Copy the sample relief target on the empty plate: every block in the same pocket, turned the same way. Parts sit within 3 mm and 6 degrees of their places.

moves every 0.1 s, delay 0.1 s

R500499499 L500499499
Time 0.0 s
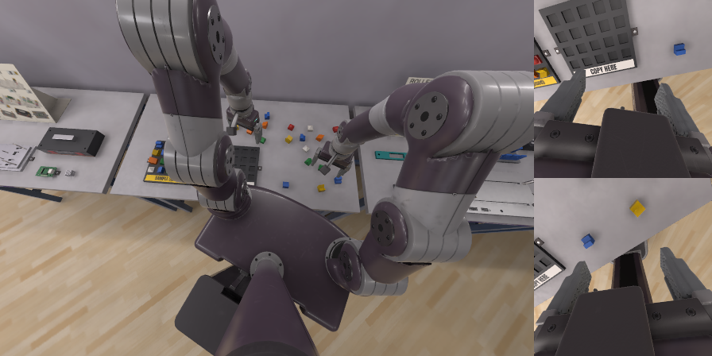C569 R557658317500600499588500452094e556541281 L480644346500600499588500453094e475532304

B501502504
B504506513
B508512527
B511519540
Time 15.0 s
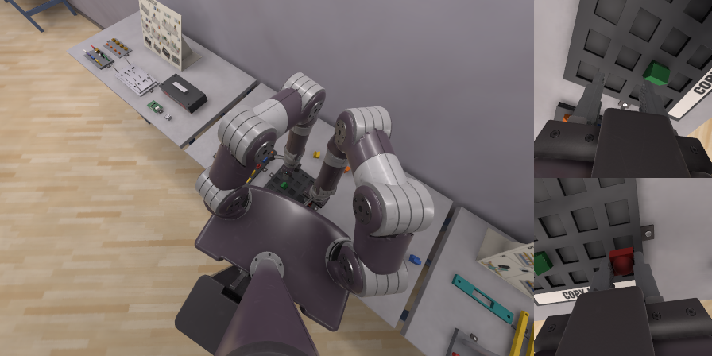C569 R550705295501600500576499435029e549578304 L525706333500600500458500409048e520579327

hold
hold
R500499499
L500499498
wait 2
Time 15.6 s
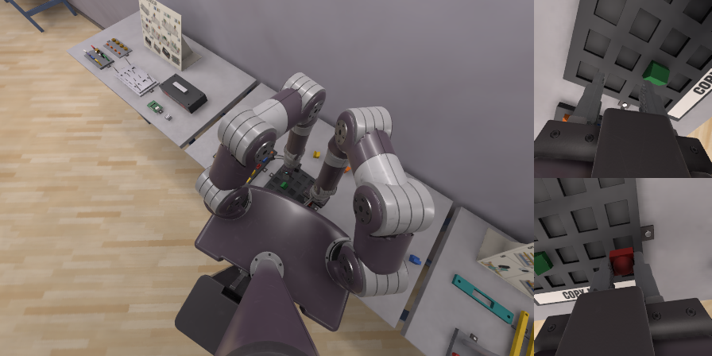C569 R550705295501600500576500435029e549578304 L525706333500600500458500409048e520579326

hold
R501508498e500500499 Le505500505
R502517498
R502521498
R500519499
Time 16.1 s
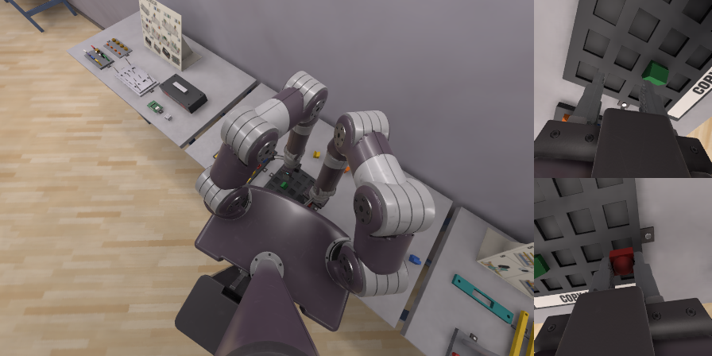C569 R551709295501600500576499435029e550582304 L525706333500600500458500409048e521579328

R499515499
R499510499
R500507499
R500505499
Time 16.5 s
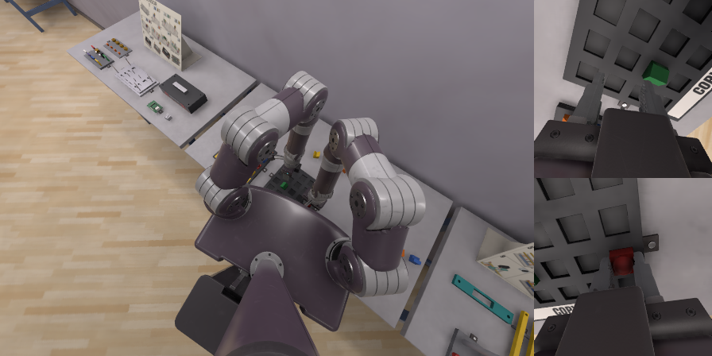C569 R551715295501600500576499435029e549589306 L525706333500600500458500409048e521579327

R500502499
hold
hold
R500499499
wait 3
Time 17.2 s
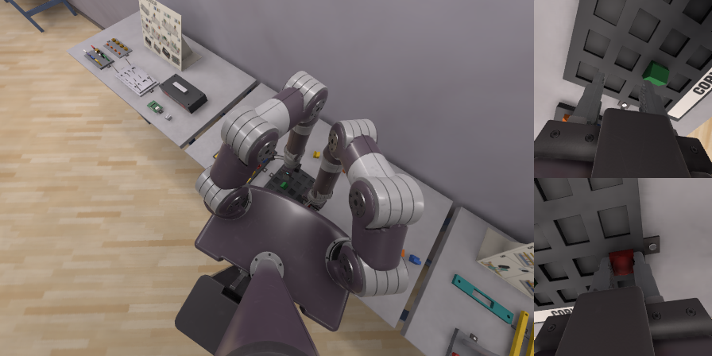C569 R551717295500600500576500435029e549590306 L525706333500600500458500409048e521579327

R500500499500500500510
R500500499500500500508
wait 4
R499498499
R500494499
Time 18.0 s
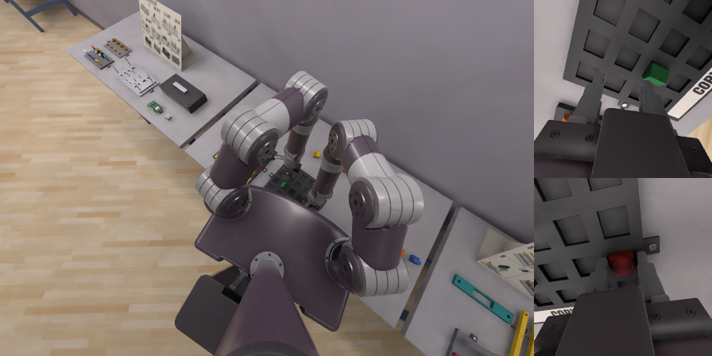C569 R551717295500600500576500435037e550590306 L525706333500600500458500409048e521579328

R500488499
R500478499
R503474499500501500500 L503500500500498500500
R511482501500504500500e505485497 L510499501500493500500e501502495
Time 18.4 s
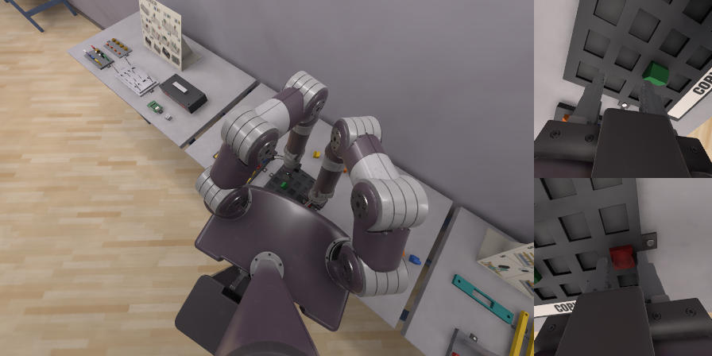C569 R551713295500600500576500435037e550585305 L525706333500600500458500409048e521579327

R524492502500509500511 L520499504500488500500
R542497504500513501500 L533499507500483499500
R555498505500515500500 L543499510500481500500
R559499505500515499500 L548499510500480500500
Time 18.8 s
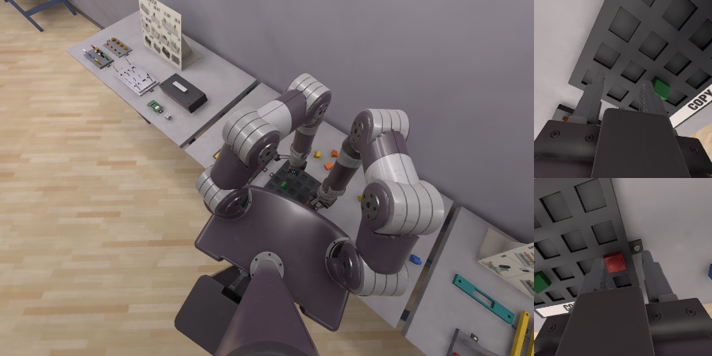C569 R561706296500600500568500427048e562579304 L533705335500600500473500404048e524580326

R558499504500515499500 L547499510500480500500
R557499505500516499500 L545498509500480499500
R557499505500516499500 L545498510500480499500
R557500506500515499500 L546499510500480499500
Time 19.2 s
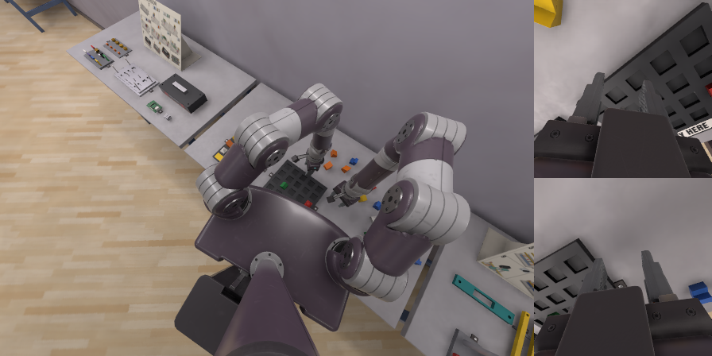C569 R584706298499600500551501414048e584578298 L552706340499600500502500400048e530584323

R557501506500515499500 L545500511500480499500
R556501506500516499500 L544501510500480499500
R550502505500515500500 L539503509500482499500
R535505503500512500500 L527505506500485499500
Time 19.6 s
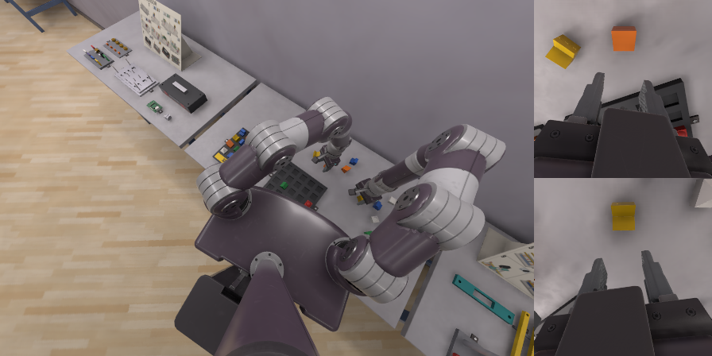C569 R608706301500600500530500405048e599580291 L572706345499600500531500405048e536593321

R520505502500509499500 L514506504500489499500
R507503500 L504503502
R501500500 L499500500
hold
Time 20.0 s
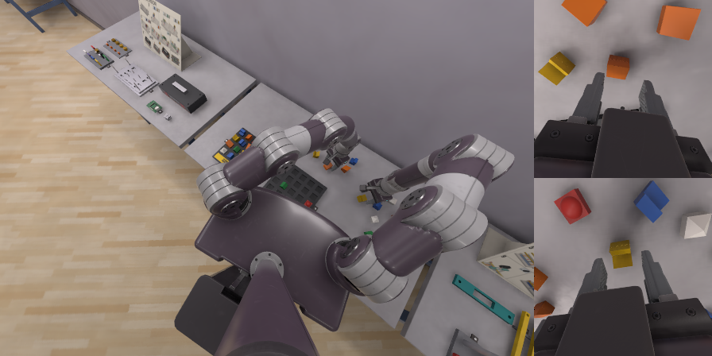C569 R618709301499600500518500402048e604583288 L579708346499600500546500411048e538601321

hold
L499499502
L499500505
L498506506500501500500
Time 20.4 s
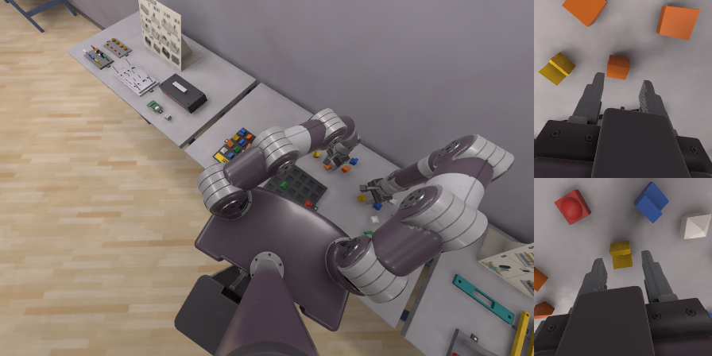C569 R619709302500600500518500402048e605584288 L580708347500600500546500411048e538601321

L498512505
L498516503501501499500
L498517500
L499513499
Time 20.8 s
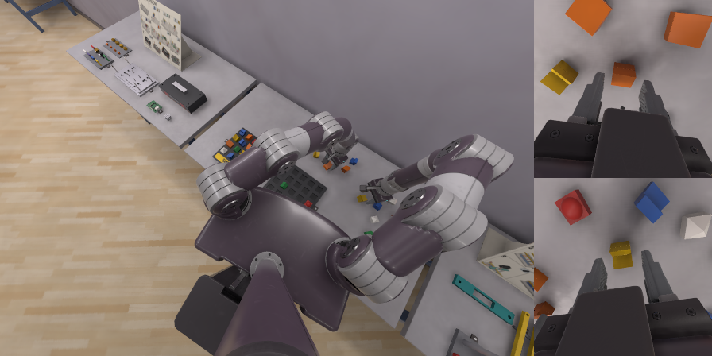C569 R619709302500600500518500402048e605584288 L580712349500600500545500411048e538606322

L499508499500500500469
L499504500
hold
hold
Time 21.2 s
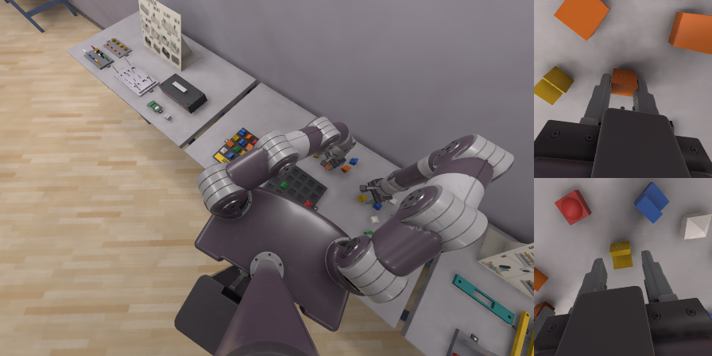C569 R619709302500600500518500402048e605584288 L580717349500600500545500411029e538610322

hold
hold
R498499501 L499488500
R498499502 L497475499
R499498502 L492469495500497500500
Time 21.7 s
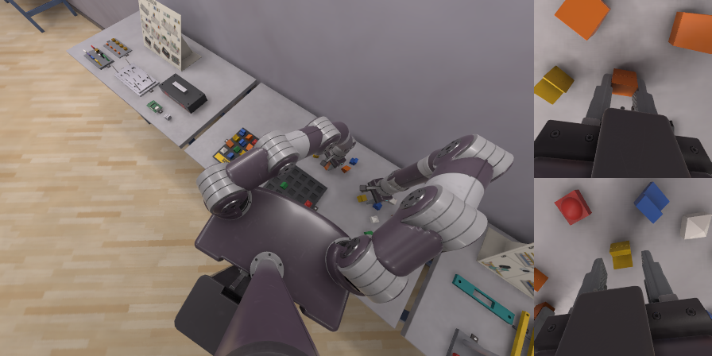C569 R618709302500600500518500402048e605584288 L580716349500600500545500411029e538609322

R499498501 L483471489500494500500
L472476482500492500500
R498499500 L462483476499490501500
L456490472499489501500
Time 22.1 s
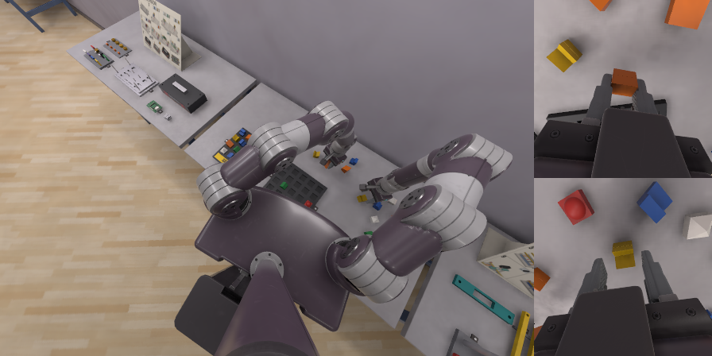C569 R618709303500600500518500402048e604584289 L574704345501600501551500414029e536592321

L455495471499489501500
L455498471499490501500
L455499472500490501500
L456500472500489501500
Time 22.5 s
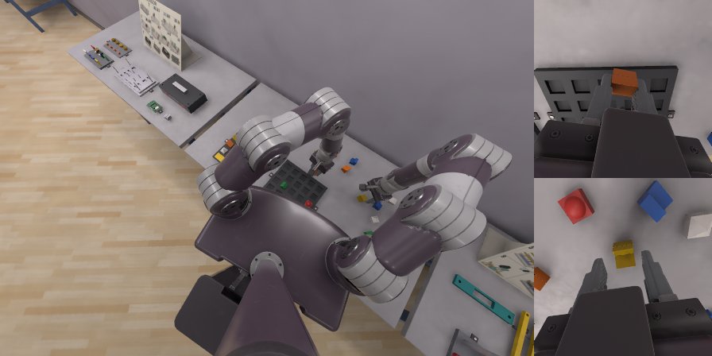C569 R619709303500600500518500402048e605584289 L556702333501600500563500423029e532581318

L459502474499489500500
L468503480499491500500
L479503488500494500500
L490502494500497501500
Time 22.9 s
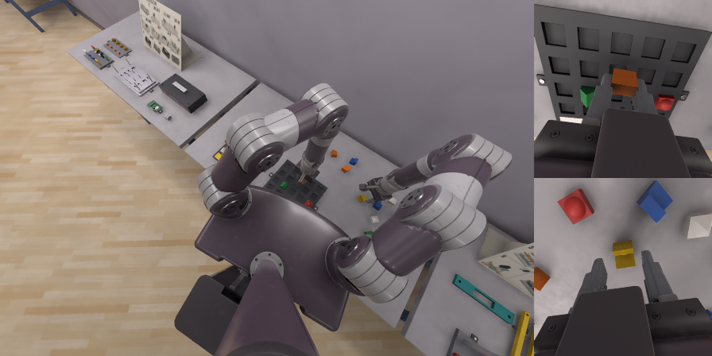C569 R619709303500600500518500402048e605584289 L540703323501600500574500433029e528577315

hold
hold
hold
hold
